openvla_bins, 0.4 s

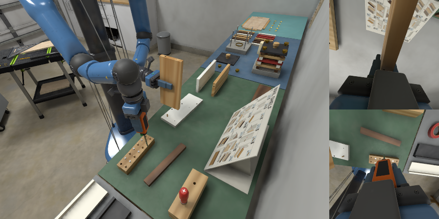R -89 53 649, 10 73 68, -26 68 -69, 46. L 33 -116 804, 83 37 -43, 56 -54 63, 22. Base. Camera 1557, -7 -71 -70

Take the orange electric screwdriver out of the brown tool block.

128 128 128 128 128 128 100 128 128 128 128 128 128 1 104 145 96
